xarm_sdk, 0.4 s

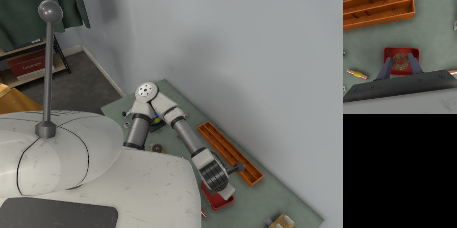R 370 -325 59, 27 -25 -93, -71 -70 -1, 44. Camera 28 -186 826, 67 8 -74, 11 -99 -1
arm.set_servo_cartesian([370.1, -325.2, 58.8, -179.3, -21.6, -45.7])
arm.set_gripper_position(337)

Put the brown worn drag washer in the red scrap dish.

arm.set_servo_cartesian([367.9, -323.9, 54.0, -178.8, -18.9, -62.8])
arm.set_gripper_position(245)
